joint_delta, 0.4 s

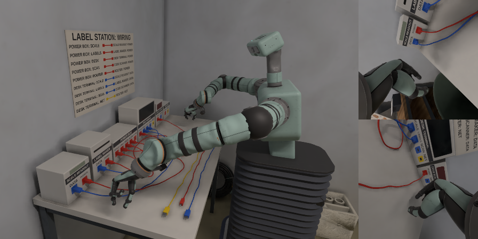R joints 85 58 -78 122 85 -122 116, 506 -193 89, 0 -44 -90, 100 0 0, 14, tips 13 21 104, 13 58 105, 6 36 62. L joints 63 102 -77 84 81 -33 19, 513 647 88, 1 43 -90, -100 1 0, 14, tips 13 -21 104, 13 -58 106, 6 -36 62. Torso joints 190. Base. Camera 189 1155 574, 26 -90 -34, -96 -29 4

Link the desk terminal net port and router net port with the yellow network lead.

R501492499489500501496501t500501500i500500500m500500500 L499489499484510502486501t500500500i500500500m500500500 B422432502
